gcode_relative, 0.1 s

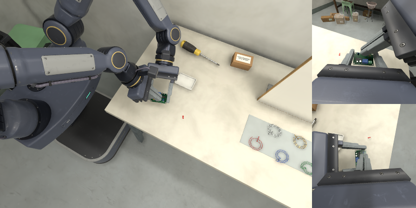R 487 145 91, 54 16 -83, 30 -95 1, 2. L 489 150 74, 26 -83 -50, -95 -30 0, 59. Camera 612 -83 649, -19 33 -92, 88 47 -2

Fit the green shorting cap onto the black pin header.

T1 G91 G1 X0.0 Y0.0 Z-1.1 A0.0 B0.0 C0.0 S0.0
T2 G91 G1 X0.0 Y0.0 Z0.0 A0.0 B0.0 C0.0 S48.8
